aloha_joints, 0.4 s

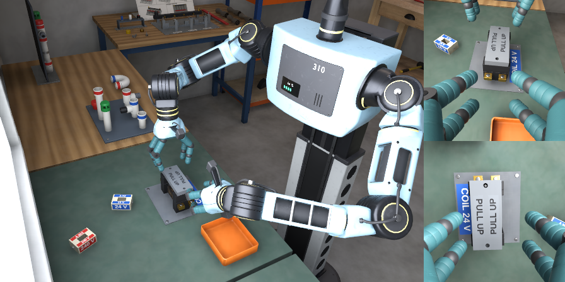R joints 37 46 -37 116 66 -100 62, 437 -177 148, 6 20 -98, 98 -21 2, 65, tips 19 -41 131, 19 40 131, -19 40 131, -19 -40 131. L joints 38 27 -44 93 -89 72 -147, 458 -17 148, -12 -81 -58, -99 12 4, 35, tips 19 25 131, 19 -25 131, -19 -25 131, -19 25 131. Torso joints 749. Base. Camera 917 518 815, -55 -61 -58, -76 64 5
[0.659, 0.472, -0.770, 1.615, -1.561, 1.265, -2.565, 0.31, 0.019, 0.025, 0.131, 0.019, -0.025, 0.131, -0.019, -0.025, 0.131, -0.019, 0.025, 0.131, 0.640, 0.800, -0.653, 2.029, 1.160, -1.742, 1.077, 0.58, 0.019, -0.041, 0.131, 0.019, 0.040, 0.131, -0.019, 0.040, 0.131, -0.019, -0.040, 0.131, 0.749, 0.000, 0.000, 0.000]

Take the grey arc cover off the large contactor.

[0.668, 0.407, -0.810, 1.533, -1.567, 1.265, -2.680, 0.31, 0.019, 0.025, 0.131, 0.019, -0.025, 0.131, -0.019, -0.025, 0.131, -0.019, 0.025, 0.131, 0.772, 0.713, -0.875, 1.977, 1.060, -1.864, 1.174, 0.59, 0.019, -0.041, 0.131, 0.019, 0.041, 0.131, -0.019, 0.041, 0.131, -0.019, -0.041, 0.131, 0.749, 0.000, 0.000, 0.000]
